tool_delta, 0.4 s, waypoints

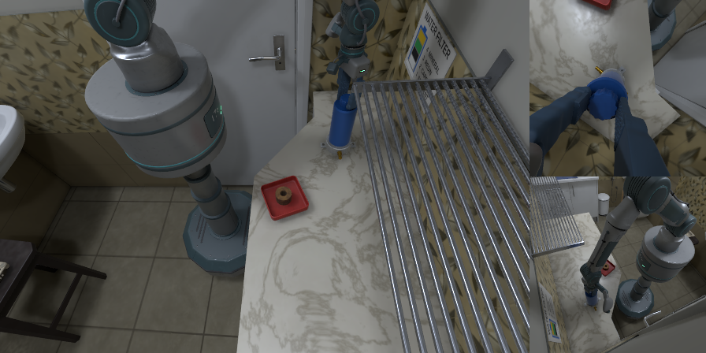R 194 579 683, -1 100 -1, -36 0 93, 43. Camera 798, -8 83 56, 100 10 0

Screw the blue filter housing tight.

R482492500499498606490
